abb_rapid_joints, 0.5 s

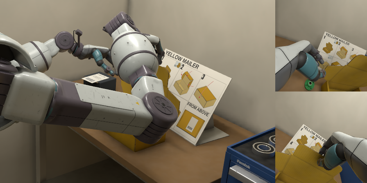R joints 92 13 -62 93 17 -88 61, 861 104 291, 30 -1 -95, 95 -2 30, 6, tips 22 45 153, 30 71 154, 6 71 154. L joints 52 37 -7 90 68 -57 38, 853 311 199, 20 -80 -57, -97 -24 0, 22, tips 21 -37 153, 30 -79 154, 6 -79 154. Torso joints 472. Base. Camera -324 -1127 873, 63 68 -38, 75 -65 7
T_ROB_R: MoveAbsJ [91.5,13.1,-61.5,92.5,17.2,-88.2,60.6], vmax, fine, tool0;
T_ROB_R: g_MoveTo 5.7;
T_ROB_R: Set_thumb [21.6,45.0,153.1];
T_ROB_R: Set_index [29.8,70.9,154.5];
T_ROB_R: Set_middle [6.1,71.2,154.4];
T_ROB_L: MoveAbsJ [52.3,36.7,-7.1,90.0,68.4,-57.2,37.5], vmax, fine, tool0;
T_ROB_L: g_MoveTo 21.9;
T_ROB_L: Set_thumb [21.5,-36.8,152.8];
T_ROB_L: Set_index [29.9,-78.9,154.2];
T_ROB_L: Set_middle [5.6,-79.4,154.2];
Set_torso [471.8];
Set_base [0.0,0.0,0.0];

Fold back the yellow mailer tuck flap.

T_ROB_R: g_MoveTo 0.0;
T_ROB_R: Set_thumb [22.6,58.5,149.6];
T_ROB_R: Set_index [29.9,60.7,152.0];
T_ROB_R: Set_middle [6.1,64.9,153.0];
T_ROB_L: g_MoveTo 22.2;
T_ROB_L: Set_thumb [21.6,-35.9,152.9];
T_ROB_L: Set_index [30.2,-78.9,154.3];
T_ROB_L: Set_middle [6.0,-79.5,154.2];
Set_base [0.1,0.1,0.0];
